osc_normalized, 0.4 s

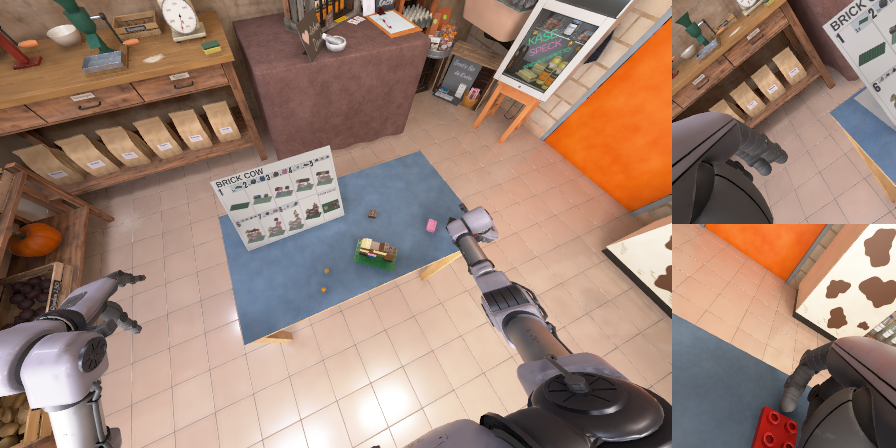R 361 -700 0, 0 0 -100, -21 -98 0, 20, tips 15 22 109, 23 71 109, 5 43 75, -11 40 66, -27 37 59. L 470 364 307, 0 0 -100, -100 0 0, 96, tips 15 12 123, 26 -105 124, 5 -106 125, -16 -106 122, -40 -102 103. Base. Head -23 62. Camera 219 -25 842, 43 -18 -88, -39 -92 0

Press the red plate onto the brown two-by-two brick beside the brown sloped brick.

[0.000, 0.000, 0.000, 0.000, 0.000, 0.000, 0.71, 0.001, 0.006, 0.000, -0.004, -0.021, 0.000, 0.000, 0.000, 0.000, 0.000, 0.000, 0.000, 0.000, 0.000, 0.000, 0.000, 0.000, 0.000, 0.000, 0.000, 0.000, -1.00, 0.000, 0.000, 0.000, 0.000, 0.000, 0.000, 0.000, 0.000, 0.000, 0.000, 0.000, 0.000, 0.000, 0.000, 0.000, 0.000, 0.000, 0.000, 0.000, 0.000]
